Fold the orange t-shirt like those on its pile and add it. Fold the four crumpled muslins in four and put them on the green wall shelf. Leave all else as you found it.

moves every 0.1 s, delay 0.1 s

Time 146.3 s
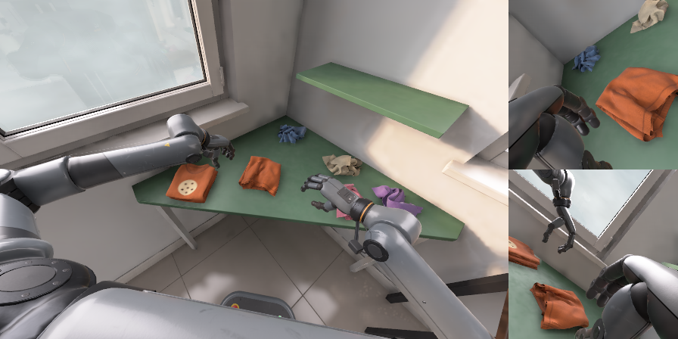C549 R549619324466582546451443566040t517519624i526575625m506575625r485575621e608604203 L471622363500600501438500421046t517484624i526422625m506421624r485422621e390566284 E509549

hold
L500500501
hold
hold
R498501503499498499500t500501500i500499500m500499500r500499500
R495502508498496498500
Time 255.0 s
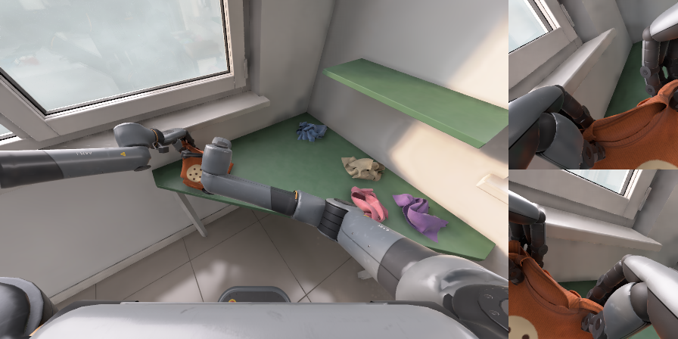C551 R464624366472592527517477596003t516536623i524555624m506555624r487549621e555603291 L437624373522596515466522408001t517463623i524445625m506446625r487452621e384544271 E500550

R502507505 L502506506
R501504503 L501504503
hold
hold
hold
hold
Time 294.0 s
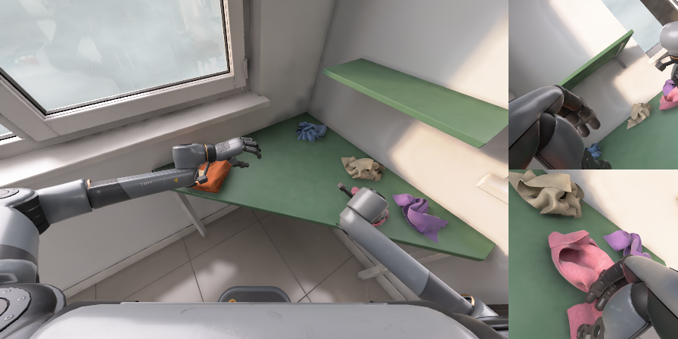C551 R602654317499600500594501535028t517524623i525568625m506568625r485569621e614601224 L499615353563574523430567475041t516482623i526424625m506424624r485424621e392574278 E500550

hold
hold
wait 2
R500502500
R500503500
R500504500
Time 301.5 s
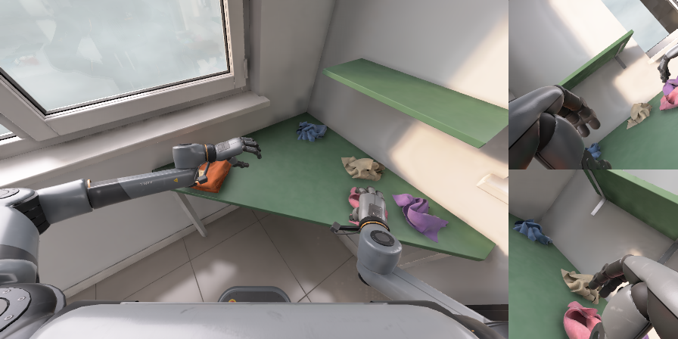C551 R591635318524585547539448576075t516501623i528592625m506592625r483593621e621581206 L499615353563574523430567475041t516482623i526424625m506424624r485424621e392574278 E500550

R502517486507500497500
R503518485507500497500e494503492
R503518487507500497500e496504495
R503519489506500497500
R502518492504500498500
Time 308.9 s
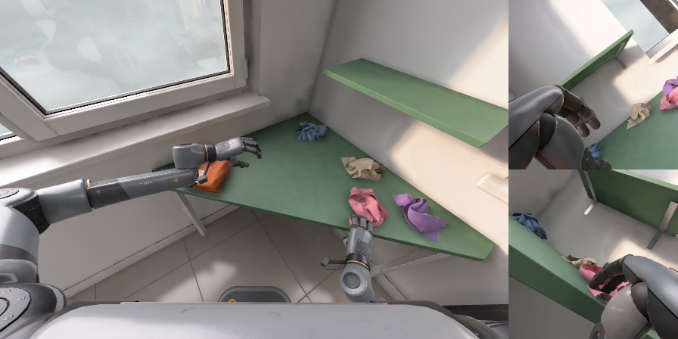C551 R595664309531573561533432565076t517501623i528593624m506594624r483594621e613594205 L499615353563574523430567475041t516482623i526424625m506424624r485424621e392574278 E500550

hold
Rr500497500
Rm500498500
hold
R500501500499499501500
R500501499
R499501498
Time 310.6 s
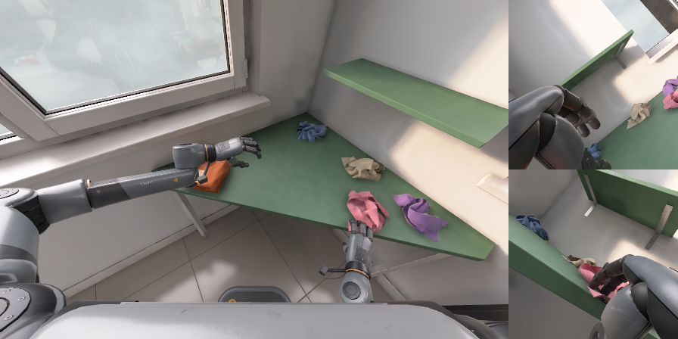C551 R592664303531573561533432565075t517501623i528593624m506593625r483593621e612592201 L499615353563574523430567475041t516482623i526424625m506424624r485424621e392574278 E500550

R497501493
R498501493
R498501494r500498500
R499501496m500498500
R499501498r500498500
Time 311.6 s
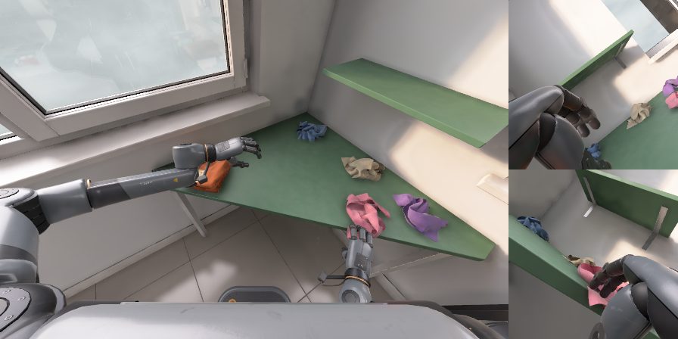C551 R590664299531573561533432565075t517501623i528593624m506592624r483592621e612591199 L499615353563574523430567475041t516482623i526424625m506424624r485424621e392574278 E500550

hold
Rt500506500i499494500m500495500r500495500
R501499501t500507501
R501497501500501500500t500507501i499493501r500495500
R501496500501501499500t500505500i499493500m500495500r500495500
R500496500m500495500r500495500
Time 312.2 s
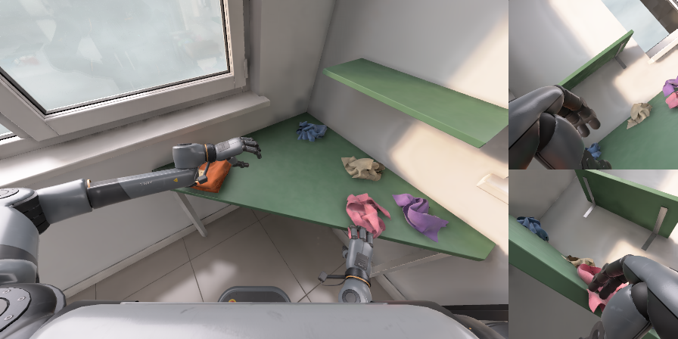C551 R590663299531573561534432565063t517508624i527586625m506588625r484587621e612591199 L499615353563574523430567475041t516482623i526424625m506424624r485424621e392574278 E500550

R500497501502500499500t500503500i500496500m500495500r500495500
R501497501502500499500t500504500i500495500m500495500r500495500
R501497501502500499500i500495500m500495500r500495500
R501498502502500499500t500504500i500495500m500495500r500495500
R500498502503500499500t500504500i500495500m500495500r500495500
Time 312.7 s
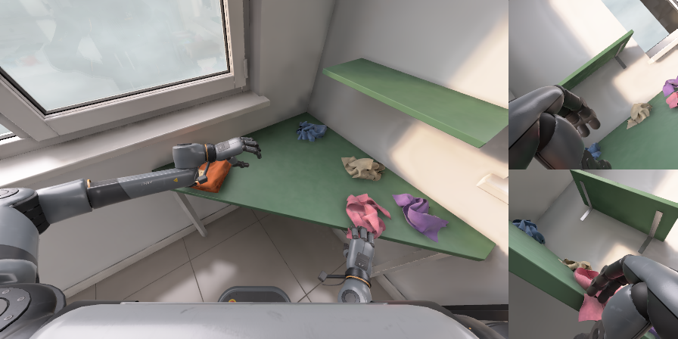C551 R590661300533570563532429562049t517513624i526578625m506580625r484580621e612591199 L499615353563574523430567475041t516482623i526424625m506424624r485424621e392574278 E500550

R500498501503500498500t500504500i500495500m500495500r500495500
R501499501503500498500t500504500i500495500m500495500r500495500
R501499501503500499500t500504500i500496500m500495500r500495500
R501499501503500499500t500504500i500496500m500495500r500495500
R501499501502500499500t500504500i500496500m500495500r500495500
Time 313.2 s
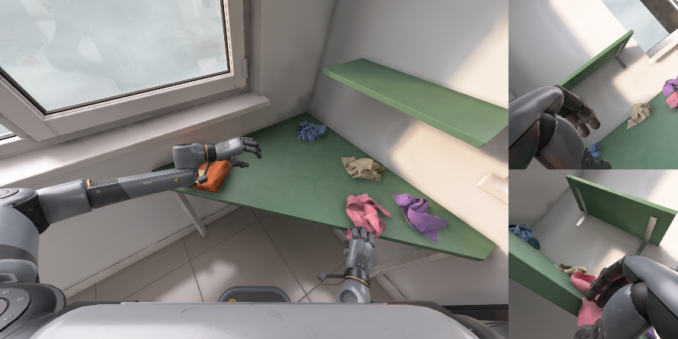C551 R591660301534566567531425558036t517519624i526571625m506572625r485572621e611593200 L499615353563574523430567475041t516482623i526424625m506424624r485424621e392574278 E500550

R501498502502500499500t500504500i500496500m500495500r500495500
R500498502502500498500t499505500i500496500m500495500r500495500
R500498501502500498500t499505500i500496500m500495500r500495500
R501498501502500499500t500505500i500495500m500495500r500495500
R501498501502500499500t500505500i500495500m500494500r500495500
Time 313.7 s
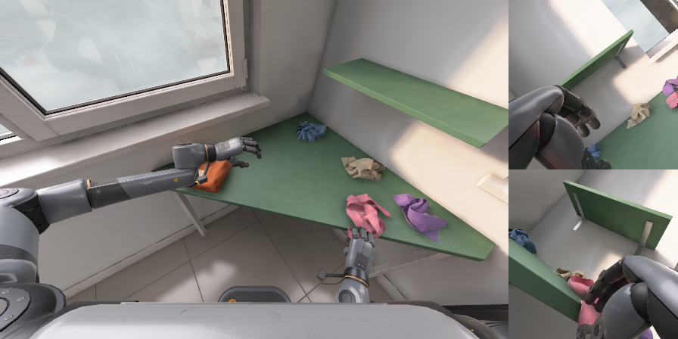C551 R591659301536562569528422555023t517526624i525565625m506565625r486564621e611593200 L499615353563574523430567475041t516482623i526424625m506424624r485424621e392574278 E500550

R501499501502500499500t500505500i500495500m500494500r500495500
R500499501502500499500t500505500i500495500m500494500r500495500
R500499501502500499500t500505500i500495500m500494500r500495500
R500499501502500499500t500505500i500495500m500494500r500495500
R501499501t500506500i500495500m500494500r500495500
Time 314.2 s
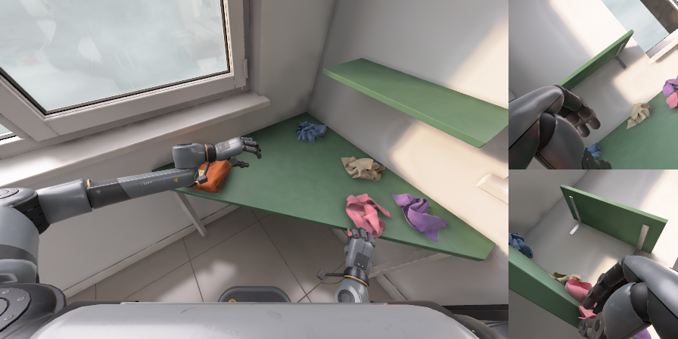C551 R592658302537559572527419552007t517533624i524557625m506556625r487557621e611594201 L499615353563574523430567475041t516482623i526424625m506424624r485424621e392574278 E500550

R501499501501500500500t500506500i500495500m500494500r500495500
Rt500506500i499494500m500494499r500495500
Rt500508499i499494499r500495500
Rt500507498i500497499r500496500
Rt501519493i499491496m500492496
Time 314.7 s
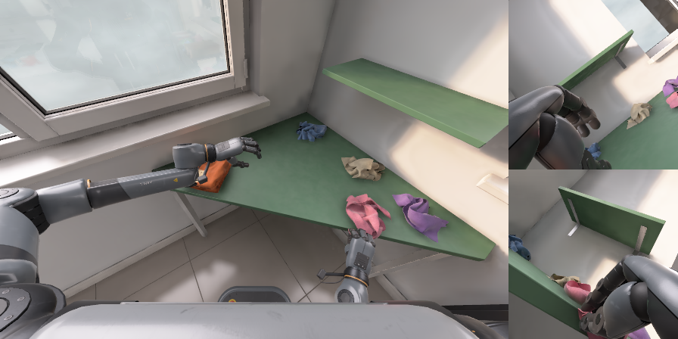C551 R592658302537558572527418551000t517536625i524552625m506552626r487549621e611594201 L499615353563574523430567475041t516482623i526424625m506424624r485424621e392574278 E500550

Rt503529488i499485493m500488494
Rt504533485i498482492m500487493
hold
hold
R500496502498500501500
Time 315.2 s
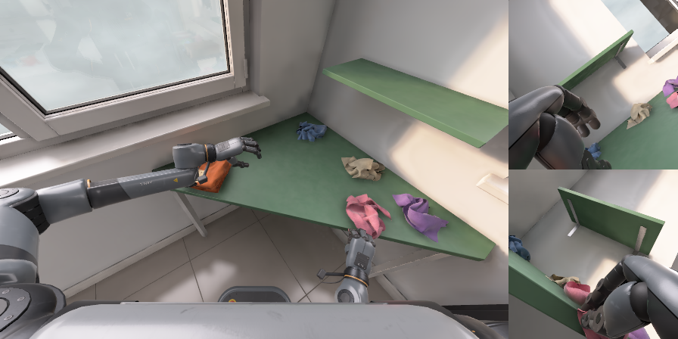C551 R592658303538558573527418551000t517539624i524551625m506552627r487548621e611594201 L499615353563574523430567475041t516482623i526424625m506424624r485424621e392574278 E500550

R500491503496500501500
R500485506495500502500
R499479508494499503500
R499474512492499504500
R499474514492499504500
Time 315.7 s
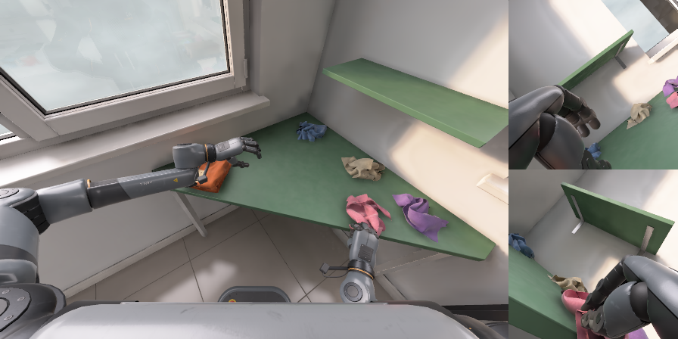C551 R591649306534567566530426560000t517539624i524551625m506552627r487548621e614588200 L499615353563574523430567475041t516482623i526424625m506424624r485424621e392574278 E500550

R499476515493498504500e512484505
R500480515495498503500
R500485513496498502500
R500489509
R500495504
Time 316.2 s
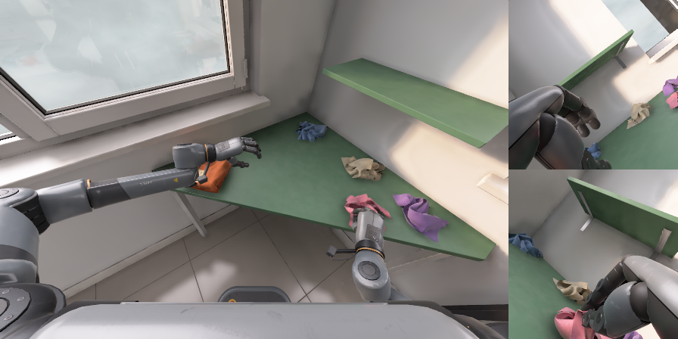C551 R591639313529574561532433567000t517540624i524552625m506551626r487548621e619582202 L499615353563574523430567475041t516482623i526424625m506424624r485424621e392574278 E500550

R501498501500500500500
hold
R500500500
hold
R500499501
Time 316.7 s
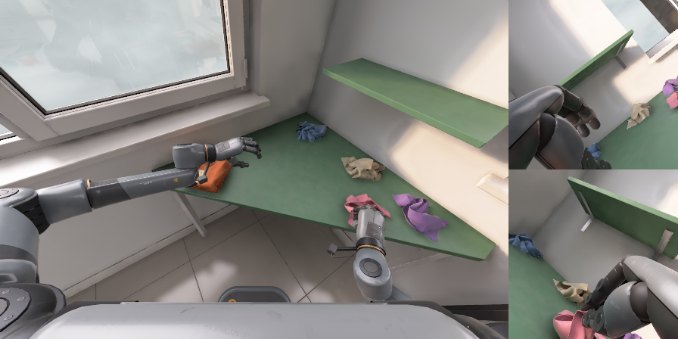C551 R591639313529574560531433567000t517540624i524552625m506551626r487548621e619582203 L499615353563574523430567475041t516482623i526424625m506424624r485424621e392574278 E500550

R500495503500499500500
R500489506499497500500 L501499500500501499500
R501483509499495501500 L501499500501501498500
R500477512499493501500 L502499499501501498500
R499472515499492501500t504529486e514472511 L502499499501501498500
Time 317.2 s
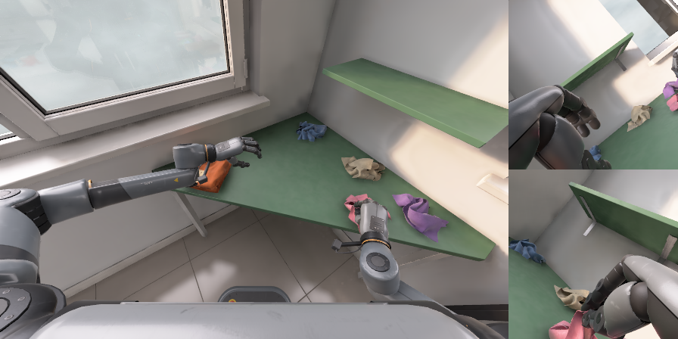C551 R591632317524575561527434570000t517540624i524552625m506551626r487548621e622576204 L500614352565573523431569476041t516482623i526424625m506424624r485424621e392575278 E500550

R498468517499491500500 L502499499501502497500
R497468517499491500500 L502500499501502496500
R496468517499491500500 L503499499501502496500
R495468516500492500500e506476509 L503498499501502496500
R495468516500492500500e505477506 L503499499501502496500
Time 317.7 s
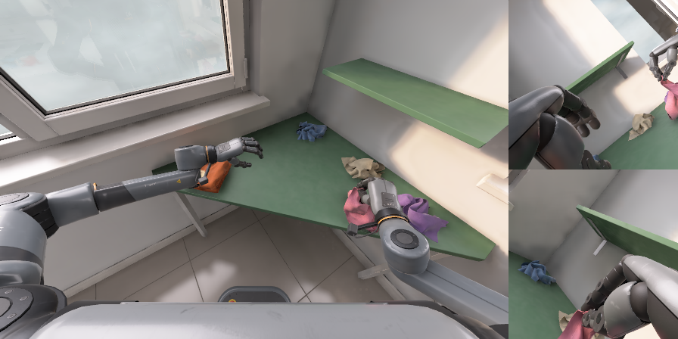C551 R589614326513577563516436575000t516540624i524551625m506551626r487548621e628561210 L501614352570568522435574480041t516482623i526424625m506424624r485424621e393579278 E500550

R494468516501492500500e503483503 L503500498501502496500
R493468516501492500500 L503499498501502496500
R491468516501492500500 L503499498501502496500
R490468516501493500500 L504499498501502495500
R490469515502493500500e502488509 L504500497501502495500
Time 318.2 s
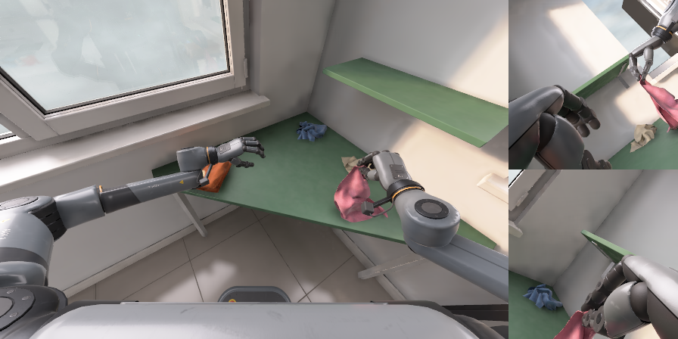C551 R585596335504576565505435576000t516540624i524551625m506551626r487548621e629554213 L503613351576561520441579484041t516482623i526424625m506424624r485424621e395582278 E500550

R489469515502493500500e502486511 L504500497501502495500
R488469515502493500500e502488512 L504499497502502495500
R488469515502493500500e502491511 L505500497501502495500
R488468515502493500500e502493511 L505499497501502495500
R489469515501493500500e503497510 L505499497501502495500
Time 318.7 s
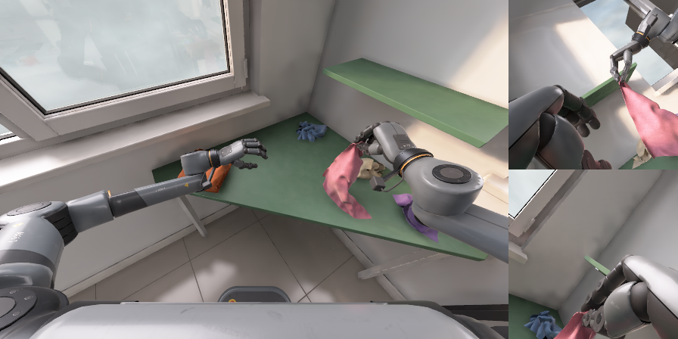C551 R578580343495574567495433574000t516540624i524551625m506551626r487548621e630548219 L506613349582553519448585488041t516482623i526424625m506424624r485424621e398587277 E500550

R489469514502493500500 L505499497501502495500
R489469513502494500500 L505499497501502496500
R488468513502494500500 L505499497501502496500
R488470513502494500500 L505499497501501496500
R489472512502494500500 L505499497500501496500
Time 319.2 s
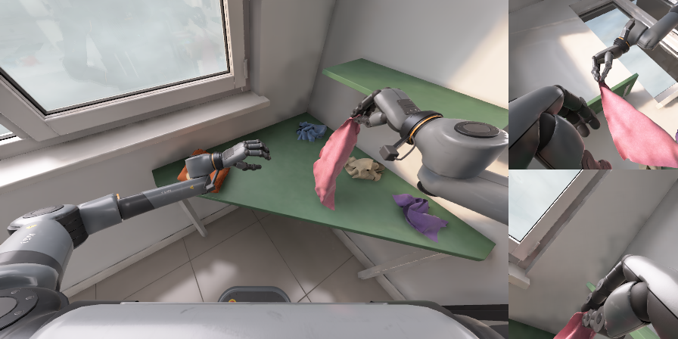C551 R571563351486572568486431571000t516540624i524551625m506551626r487548621e630543226 L509612348587546517455589492041t516482623i526424625m506424624r485424621e400590277 E500550

R491476510502495500500 L505499497500502496500
R493482507502497501500 L504499498
R495488504501498501500 L502499498501501499500
R498494502501499500500
L500500500500500499500
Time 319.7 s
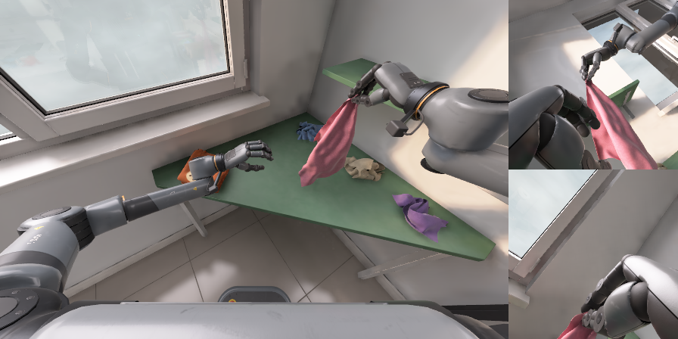C551 R568554354482571568482429568000t516540624i524551625m506551626r487548621e630540230 L510611347589543515458591493041t516482623i526424625m506424624r485424621e402592278 E500550

R500499499
hold
hold
hold
hold
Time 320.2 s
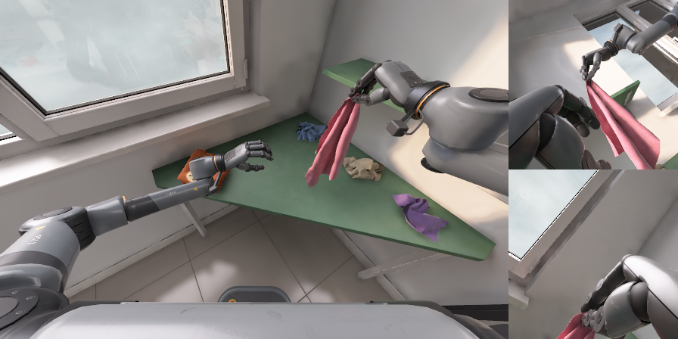C551 R568554354482570569482429568000t516540624i524551625m506551626r487548621e630540230 L510612347589542515459591493041t516482623i526424625m506424624r485424621e402592278 E500550

hold
hold
R500500500
hold
hold
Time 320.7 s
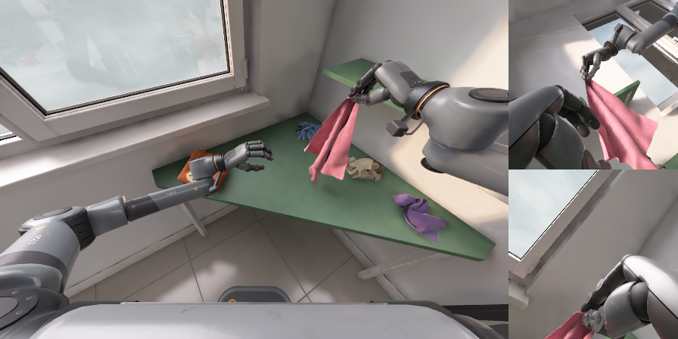C551 R568554354482570569482429568000t516540624i524551625m506551626r487548621e630540230 L510612347589542515459591493041t516482623i526424625m506424624r485424621e402592278 E500550

hold
hold
hold
hold
hold
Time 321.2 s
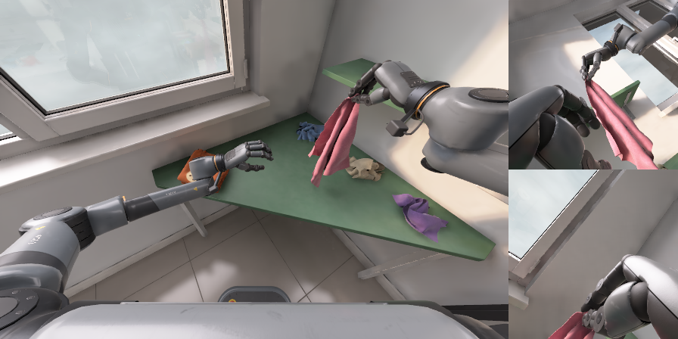C551 R568554354482570569482429568000t516540624i524551625m506551626r487548621e630540230 L510612347589542515459591493041t516482623i526424625m506424624r485424621e402592278 E500550

hold
hold
hold
hold
hold
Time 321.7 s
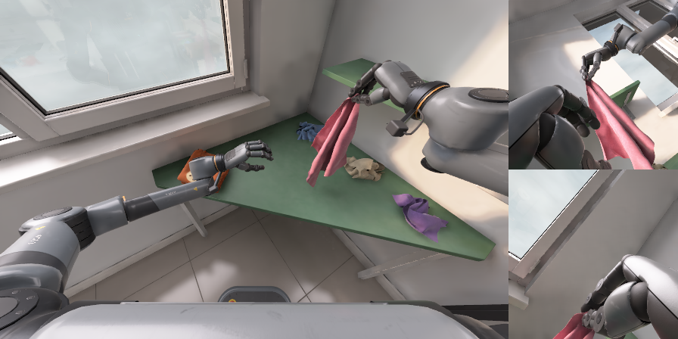C551 R568554354482570569482429568000t516540624i524551625m506551626r487548621e630540230 L510612347589542515459591493041t516482623i526424625m506424624r485424621e402592278 E500550

hold
hold
hold
hold
hold
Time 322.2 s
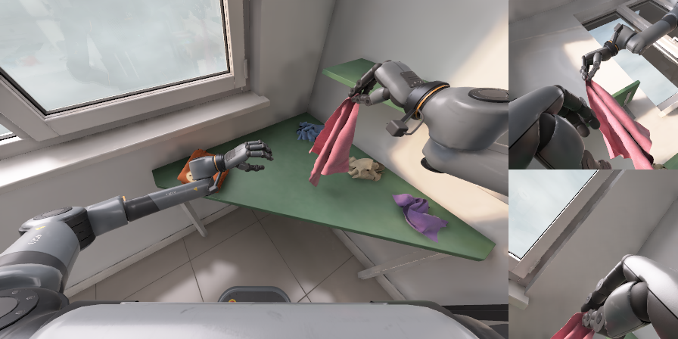C551 R568554354482570569482429568000t516540624i524551625m506551626r487548621e630540230 L510612347589542515459591493041t516482623i526424625m506424624r485424621e402592278 E500550

hold
hold
hold
hold
hold
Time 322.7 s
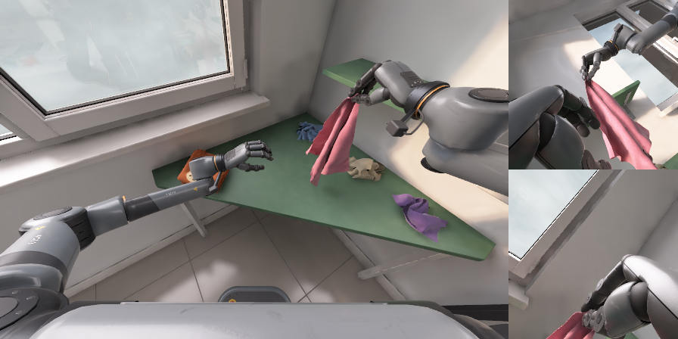C551 R568554354482570569482429568000t516540624i524551625m506551626r487548621e630540230 L510612347589542515459591493041t516482623i526424625m506424624r485424621e402592278 E500550

hold
hold
hold
hold
hold
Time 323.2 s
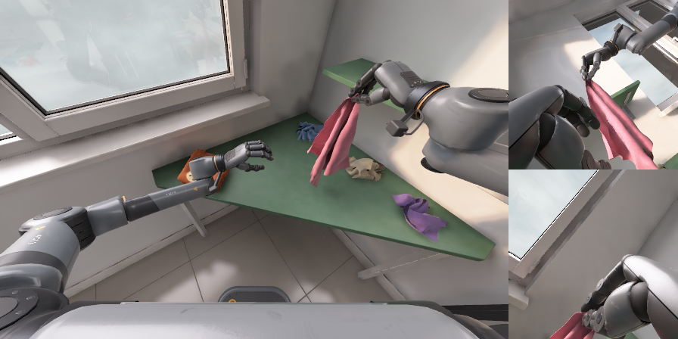C551 R568554354482570569482429568000t516540624i524551625m506551626r487548621e630540230 L510612347589542515459591493041t516482623i526424625m506424624r485424621e402592278 E500550

hold
hold
hold
hold
hold
